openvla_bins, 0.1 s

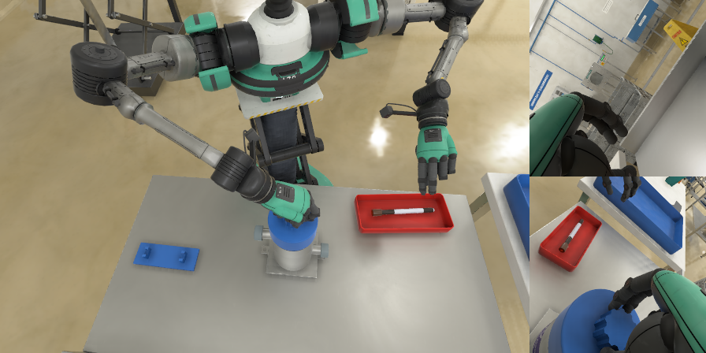R 64 85 658, 8 54 83, 99 4 -12, 39, tips 12 19 124, 24 72 125, 6 74 125, -10 43 56, -22 41 51. L 391 20 690, 22 90 37, 40 -43 81, 32, tips 15 -23 125, 24 -70 125, 6 -70 125, -10 -40 66, -22 -39 59. Base. Camera 870, -8 -54 -83

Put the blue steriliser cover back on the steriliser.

128 128 128 126 119 114 126 128 124 128 128 131 128 128 132 128 128 127 129 128 128 128 128 128 128 128 128 128 85 128 128 128 128 128 128 128 128 128 128 128 128 128 128 128 128 128 128
